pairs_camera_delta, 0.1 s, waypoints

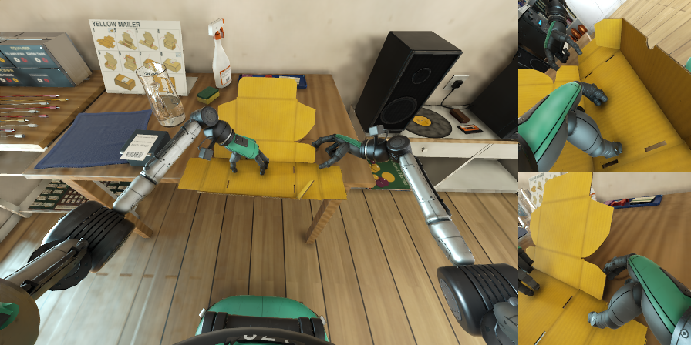R 199 -54 643, -75 48 45, -14 -78 60, 68, tips 15 6 124, 24 89 125, 6 88 125, -10 40 66, -21 39 59. L -36 -9 634, 1 60 80, -100 -1 3, 76, tips 15 -2 124, 24 -92 125, 6 -92 125, -10 -40 66, -21 -39 59. Base. Head 3 43. Camera 1261, -1 -61 -79

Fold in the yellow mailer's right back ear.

R: position x=-7 y=+7 z=+6 rotation rx=+0.0 ry=+0.3 rz=+0.2 grip=-1 thumb thumb_x=+0 thumb_y=+0 thumb_z=+0 index index_x=+0 index_y=+0 index_z=+0 middle middle_x=+0 middle_y=-1 middle_z=+0 ring ring_x=+0 ring_y=-1 ring_z=+1 little little_x=+0 little_y=+0 little_z=+0 | L: position x=-1 y=+10 z=+12 rotation rx=-0.7 ry=-0.4 rz=+0.2 grip=+4 thumb thumb_x=-2 thumb_y=-2 thumb_z=+0 index index_x=+0 index_y=+0 index_z=+0 middle middle_x=-1 middle_y=-11 middle_z=+1 ring ring_x=+0 ring_y=+0 ring_z=+0 little little_x=+0 little_y=+0 little_z=+0 | base forward=+0 left=+0 turn_left=+0.0
